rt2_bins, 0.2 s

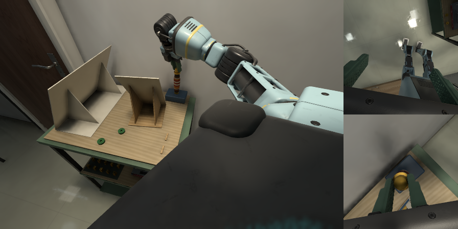R 563 -559 209, -1 -34 -94, -100 4 0, 24. L 260 240 388, 0 0 -100, 0 -100 0, 110. Base. Head -46 46. Camera 114 -58 556, 49 -50 -71, -72 -70 0

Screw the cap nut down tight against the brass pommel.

0 128 128 128 128 128 128 153 128 128 128 128 128 128 0 128 128 128 128 128
